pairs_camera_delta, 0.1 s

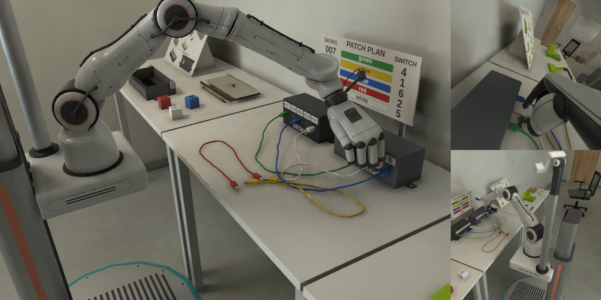R 396 43 1157, 28 82 51, 35 41 -84, 9, tips 21 45 176, 21 90 178, 9 62 105, -14 57 94, -30 55 84. Base. Camera 663, -7 -88 -47

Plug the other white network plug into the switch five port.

position x=-8 y=+3 z=-1 rotation rx=+0.8 ry=-1.8 rz=-2.0 grip=+1 thumb thumb_x=+0 thumb_y=-1 thumb_z=+1 index index_x=+0 index_y=-1 index_z=+0 middle middle_x=+0 middle_y=+0 middle_z=+0 ring ring_x=+0 ring_y=+1 ring_z=+0 little little_x=+0 little_y=+0 little_z=+0 | base forward=+0 left=+0 turn_left=+0.0
